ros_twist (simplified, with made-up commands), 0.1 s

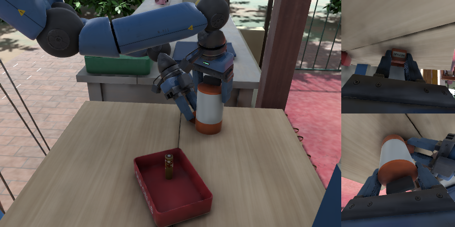R 679 -125 115, 14 23 -96, -68 73 7, 76. L 642 -83 23, 41 -58 -71, 81 58 0, 32. Base. Camera 466 -805 457, 12 85 -51, 99 -14 1

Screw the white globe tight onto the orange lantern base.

right_twist: {linear: {x: -0.001, y: 0.000, z: 0.000}, angular: {x: 0.01, y: -0.01, z: -0.27}}
right_gripper: {position: 0.072}
left_twist: {linear: {x: 0.000, y: 0.000, z: 0.000}, angular: {x: 0.00, y: 0.00, z: 0.00}}
left_gripper: {position: 0.000}
cmd_vel: {linear: {x: 0.000, y: 0.000}, angular: {z: 0.00}}
